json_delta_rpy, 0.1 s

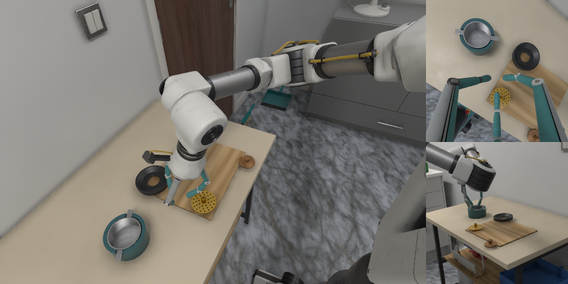R 457 5 119, 30 10 -95, 21 -98 -3, 40, tips 0 -23 199, 20 11 199, -29 17 200. Camera 157 227 680, 42 -56 -72, -83 -56 -5

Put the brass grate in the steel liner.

{"arm": {"position": {"x": -7.5, "y": -14.1, "z": -4.8}, "rotation": {"roll": 0.3, "pitch": -0.2, "yaw": 0.4}, "grip": 0.20, "thumb": {"thumb_x": 0.0, "thumb_y": 1.9, "thumb_z": 0.1}, "middle": {"middle_x": -5.8, "middle_y": 3.7, "middle_z": 0.5}}}
